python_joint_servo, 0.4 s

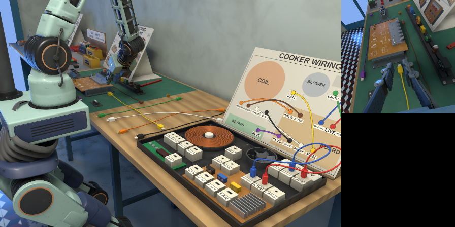R joints -6 27 7 136 87 45 24, 357 289 880, 2 76 -65, 100 -3 -1, 25. Torso joints 304. Base. Camera -195 -942 1257, 53 76 -38, 82 -58 0
arm.servo_j([-0.110, 0.471, 0.129, 2.367, 1.526, 0.778, 0.418])
arm.gripper.move(0.025)
torso.move(0.304)
base.move(0.000, 0.000, 0.000)

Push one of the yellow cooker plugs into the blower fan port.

arm.servo_j([-0.111, 0.495, 0.135, 2.365, 1.560, 0.770, 0.376])
